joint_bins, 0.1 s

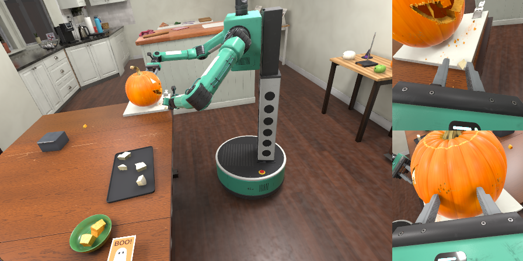R joints 57 24 -47 59 111 -69 -73, 760 -92 974, 8 90 -42, 100 -9 0, 70. L joints 47 58 -86 109 -29 -8 -120, 568 162 849, 61 -69 -38, -78 -44 -44, 32. Torso joints 672. Base. Camera 38 1480 1489, 22 -82 -54, -98 -18 -12

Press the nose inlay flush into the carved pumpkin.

128 128 128 128 128 128 128 162 151 126 106 120 126 144 126 73 128 128 128 128
